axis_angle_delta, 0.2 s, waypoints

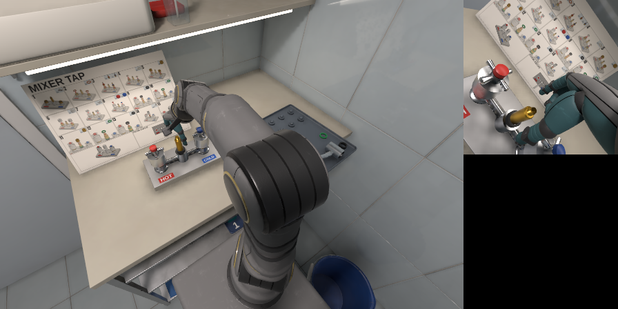R 479 -6 136, 0 0 -100, 99 16 0, 49, tips 12 -1 105, 16 82 106, 4 40 82. Base. Head -34 50. Camera 3 115 592, 53 -36 -76, -56 -83 0

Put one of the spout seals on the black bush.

rotation: 0.90 -0.44 -0.01 0.9; gripper: 6.1; thumb: 0.0 -1.0 -0.2; index: -0.3 0.7 -0.2; middle: 0.1 -0.3 -1.9
base: 0.0 0.0 0.0
head: -0.1 0.0
